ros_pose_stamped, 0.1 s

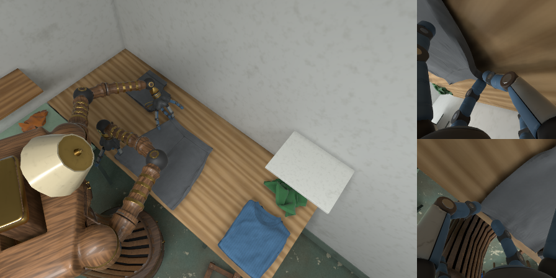R 222 427 874, 0 0 -100, 43 -90 0, 33, tips 0 -26 179, 146 0 158, 0 26 178, -146 0 157. L 641 549 834, 26 -56 -79, -33 72 -61, 0, tips 0 3 178, 116 0 177, -1 -15 176, -116 0 177. Base. Camera 321 -536 2520, 25 42 -87, 90 -42 6
right_pose: {position: {x: 0.2218, y: 0.4268, z: 0.8738}, orientation: {x: -0.976, y: -0.218, z: 0.001, w: 0.000}}
right_gripper: {position: 0.0331}
right_thumb: {thumb_x: 0.0000, thumb_y: -0.0264, thumb_z: 0.1786}
right_index: {index_x: 0.1459, index_y: 0.0000, index_z: 0.1576}
right_middle: {middle_x: -0.0001, middle_y: 0.0262, middle_z: 0.1784}
right_ring: {ring_x: -0.1462, ring_y: 0.0000, ring_z: 0.1574}
left_pose: {position: {x: 0.6409, y: 0.5490, z: 0.8341}, orientation: {x: -0.203, y: 0.924, z: -0.317, w: 0.071}}
left_gripper: {position: 0.0000}
left_thumb: {thumb_x: 0.0000, thumb_y: 0.0032, thumb_z: 0.1779}
left_index: {index_x: 0.1156, index_y: 0.0000, index_z: 0.1771}
left_middle: {middle_x: -0.0012, middle_y: -0.0154, middle_z: 0.1764}
left_ring: {ring_x: -0.1156, ring_y: -0.0001, ring_z: 0.1769}
base: {forward: 0.0000, left: 0.0000, turn_left: 0.000}

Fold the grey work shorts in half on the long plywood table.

right_pose: {position: {x: 0.2205, y: 0.4260, z: 0.8539}, orientation: {x: -0.976, y: -0.218, z: 0.001, w: 0.001}}
right_gripper: {position: 0.0334}
right_thumb: {thumb_x: 0.0000, thumb_y: -0.0271, thumb_z: 0.1782}
right_index: {index_x: 0.1463, index_y: 0.0000, index_z: 0.1579}
right_middle: {middle_x: -0.0001, middle_y: 0.0266, middle_z: 0.1786}
right_ring: {ring_x: -0.1463, ring_y: 0.0000, ring_z: 0.1577}
left_pose: {position: {x: 0.6409, y: 0.5492, z: 0.8341}, orientation: {x: -0.204, y: 0.924, z: -0.317, w: 0.071}}
left_thumb: {thumb_x: 0.0000, thumb_y: -0.0259, thumb_z: 0.1549}
left_index: {index_x: 0.1155, index_y: 0.0000, index_z: 0.1772}
left_middle: {middle_x: 0.0003, middle_y: 0.0233, middle_z: 0.1469}
left_ring: {ring_x: -0.1153, ring_y: -0.0001, ring_z: 0.1771}
base: {forward: 0.0003, left: -0.0001, turn_left: 0.000}
